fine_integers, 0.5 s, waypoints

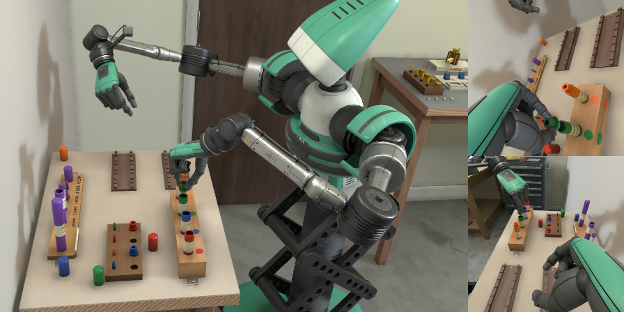R 530 -270 186, -48 31 -82, 53 85 0, 21, tips 15 22 124, 15 72 126, 7 43 74, -10 40 66, -22 39 60. L 510 56 134, 18 3 -98, -47 88 -5, 3, tips 15 -34 124, 16 -60 125, 7 -45 63, -10 -43 56, -22 -42 51. Base. Camera 956 1001 843, -45 -73 -51, -88 47 9
52988,-26997,18590,-7049,-24486,-2251,2075,1505,2196,12421,1515,7200,12571,671,4341,7392,-1018,4010,6597,-2152,3920,5965,50996,5568,13428,-7209,28700,-145,318,1497,-3442,12350,1564,-6002,12466,661,-4519,6267,-996,-4334,5575,-2197,-4223,5050,0,0,0

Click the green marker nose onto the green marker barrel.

52981,-26998,18597,-7045,-24485,-2262,2064,1528,2229,12423,1551,7251,12491,669,4348,7409,-1032,4009,6519,-2122,3924,5976,50954,5584,11972,-7211,28700,-239,0,1690,-4425,12046,1664,-5171,12208,657,-4520,6292,-1026,-4272,5600,-2161,-4224,5041,-6,-6,-1
